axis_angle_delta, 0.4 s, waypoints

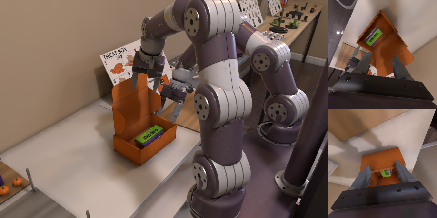R 483 -115 882, -3 48 -88, -100 -2 2, 70. L 457 33 1083, 28 -8 -96, 77 62 17, 60. Base. Camera -140 624 1526, 55 -64 -53, -74 -67 4

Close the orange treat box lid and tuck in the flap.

right position: -0.1 0.2 -0.8; rotation: -0.66 -0.75 -0.02 1.0; gripper: 7.0
left position: 6.5 -0.4 2.8; rotation: 0.30 -0.24 -0.92 33.6
base: 0.0 0.0 0.0
